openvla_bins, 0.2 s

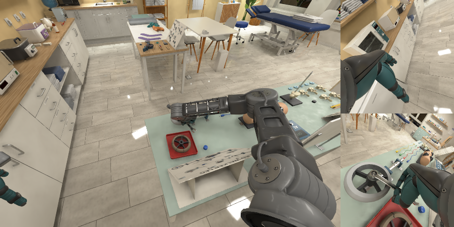R 110 64 867, -3 65 76, 83 -41 38, 2, tips 18 33 106, 19 55 108, 7 44 65, -10 41 59. L -410 190 337, 0 68 73, 86 37 -35, 96, tips 15 12 123, 21 -106 124, 4 -106 125, -13 -107 122. Head -60 47. Camera 766, 0 -68 -73

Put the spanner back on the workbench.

129 127 126 139 138 121 0 128 128 128 128 128 128 128 128 128 128 128 128 128 128 128 128 128 128 255 128 128 128 128 128 128 128 128 128 128 128 128 128 128
